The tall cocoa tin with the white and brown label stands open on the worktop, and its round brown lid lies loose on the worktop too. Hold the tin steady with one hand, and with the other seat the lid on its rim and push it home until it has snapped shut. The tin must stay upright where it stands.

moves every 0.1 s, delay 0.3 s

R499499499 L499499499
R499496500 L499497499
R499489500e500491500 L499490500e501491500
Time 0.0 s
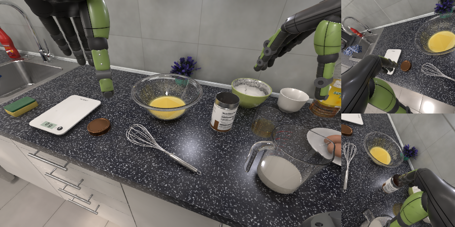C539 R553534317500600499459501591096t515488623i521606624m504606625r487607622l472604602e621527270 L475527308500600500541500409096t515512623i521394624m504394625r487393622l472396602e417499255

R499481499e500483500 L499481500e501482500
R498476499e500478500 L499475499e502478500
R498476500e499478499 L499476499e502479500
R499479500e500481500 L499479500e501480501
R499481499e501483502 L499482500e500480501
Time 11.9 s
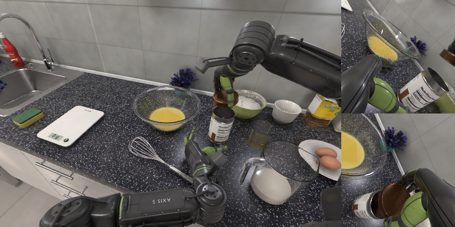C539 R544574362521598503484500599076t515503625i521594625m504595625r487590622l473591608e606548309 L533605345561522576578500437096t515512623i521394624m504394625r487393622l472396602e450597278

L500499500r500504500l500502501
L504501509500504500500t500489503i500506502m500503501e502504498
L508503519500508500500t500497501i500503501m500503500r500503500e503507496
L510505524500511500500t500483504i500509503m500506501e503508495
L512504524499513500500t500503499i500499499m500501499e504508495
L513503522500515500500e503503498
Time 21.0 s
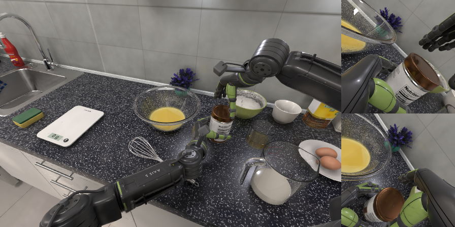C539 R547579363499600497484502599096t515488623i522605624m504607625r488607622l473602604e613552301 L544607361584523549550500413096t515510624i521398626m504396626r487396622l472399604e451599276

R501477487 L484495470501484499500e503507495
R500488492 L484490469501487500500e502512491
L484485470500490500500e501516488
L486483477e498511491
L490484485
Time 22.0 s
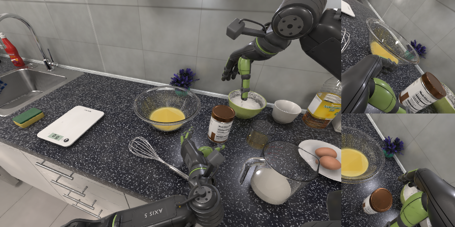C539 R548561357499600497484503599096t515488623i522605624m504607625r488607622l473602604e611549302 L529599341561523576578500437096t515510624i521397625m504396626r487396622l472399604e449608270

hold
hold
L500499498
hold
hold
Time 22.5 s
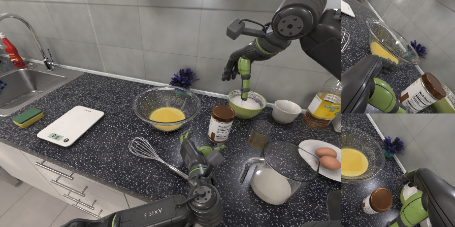C539 R548561357499600497484503599096t515488623i522605624m504607625r488607622l473602604e611549302 L529599341561523576578500437096t515510624i521397625m504396626r487396622l472399604e449608270

hold
hold
hold
hold
hold
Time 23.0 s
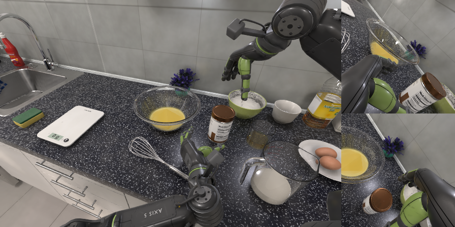C539 R548561357499600497484503599096t515488623i522605624m504607625r488607622l473602604e611549302 L529599341561523576578500437096t515510624i521397625m504396626r487396622l472399604e449608269

done
